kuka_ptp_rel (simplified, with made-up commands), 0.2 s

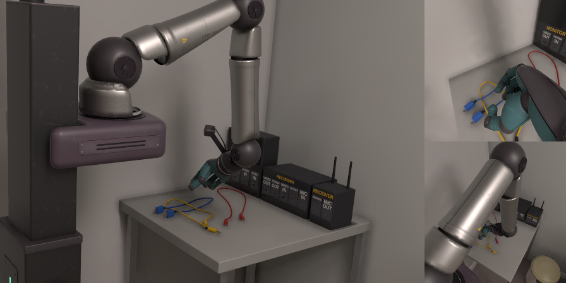R joints 4 67 -1 107 -97 -56 65, 389 155 90, -49 48 -73, 70 72 0, 14, tips 17 25 106, 18 64 107, 6 43 74, -10 40 66, -21 39 59. Torso joints 830. Base. Camera -484 -1042 556, 60 77 -22, 79 -60 7

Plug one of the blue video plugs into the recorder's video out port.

PTP_REL {A1 -2.09, A2 1.51, A3 -0.61, A4 -3.35, A5 -4.18, A6 -1.11, A7 1.18}
GRIP(10.9)
SET_thumb({thumb_x 0.1, thumb_y 3.4, thumb_z -0.2})
